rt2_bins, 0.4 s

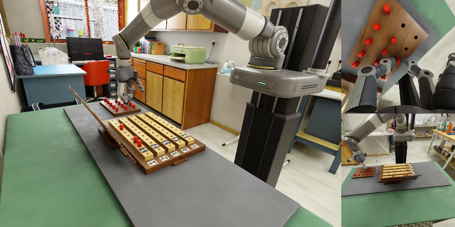R 544 -387 57, -5 -5 -100, -73 -68 7, 10, tips 0 -18 176, 30 125 157, 0 16 178, -30 124 157. Camera 817 528 362, -47 -80 -37, -87 49 6

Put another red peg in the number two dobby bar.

0 128 128 138 128 128 128 255 128 148 117 128 122 133 128 96 108 128 122 132
